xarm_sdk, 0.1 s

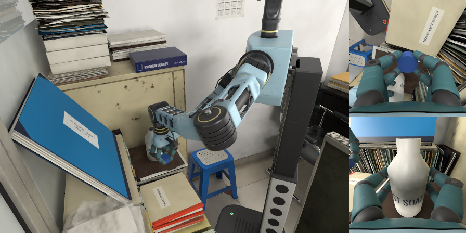R 484 235 326, 50 86 -7, 87 -50 0, 68, tips 19 -41 131, 19 44 131, -19 43 131, -19 -41 131. L 368 354 351, -1 1 -100, 42 91 0, 19, tips 19 17 130, 19 -18 130, -19 -18 130, -19 17 130. Camera -12 991 980, 39 -77 -50, -91 -42 -6
right.set_servo_cartesian([484.4, 234.7, 325.8, 178.1, -86.0, 61.9])
right.set_gripper_position(520)
right.move_thumb(18.6, -40.6, 130.5)
right.move_index(18.6, 44.0, 131.0)
right.move_middle(-18.6, 43.2, 131.0)
right.move_ring(-18.6, -41.4, 131.0)
left.set_servo_cartesian([368.2, 353.9, 351.3, 179.8, -0.4, 154.9])
left.set_gripper_position(143)
left.move_thumb(19.0, 16.9, 129.8)
left.move_index(18.6, -18.1, 130.4)
left.move_middle(-18.6, -18.0, 130.5)
left.move_ring(-18.6, 17.2, 130.3)

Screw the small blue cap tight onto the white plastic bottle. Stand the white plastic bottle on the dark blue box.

right.set_servo_cartesian([484.5, 234.7, 325.8, 178.9, -86.1, 61.1])
right.set_gripper_position(409)
right.move_thumb(18.6, -18.0, 126.9)
right.move_index(18.6, 8.6, 124.1)
right.move_middle(-18.6, 7.1, 124.0)
right.move_ring(-18.6, -7.7, 124.1)
left.set_servo_cartesian([412.6, 315.1, 405.3, 180.0, 0.0, 170.4])
left.set_gripper_position(32)
left.move_thumb(18.2, -0.3, 122.5)
left.move_index(18.6, 11.6, 115.5)
left.move_middle(-18.6, 11.8, 115.5)
left.move_ring(-18.6, -11.5, 115.5)
